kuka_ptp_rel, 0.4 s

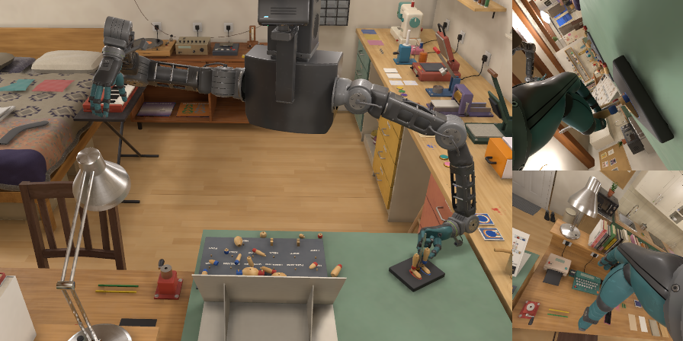R joints 107 79 -67 103 -93 95 -156, 479 -434 610, 0 0 -100, 100 0 0, 96, tips 15 -12 123, 21 106 124, 4 106 125, -13 107 122. L joints 4 79 -89 65 -136 -91 108, 251 550 83, 98 -12 -13, 12 99 0, 4, tips 15 -33 124, 15 -61 126, 7 -44 64, -10 -42 58. Torso joints 762. Base. Camera 1615 354 1186, -82 -25 -52, -29 96 0

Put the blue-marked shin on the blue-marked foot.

L: PTP_REL {A1 -0.07, A2 0.94, A3 -0.12, A4 1.34, A5 -0.04, A6 1.24, A7 -0.56}
L: GRIP(0.0)
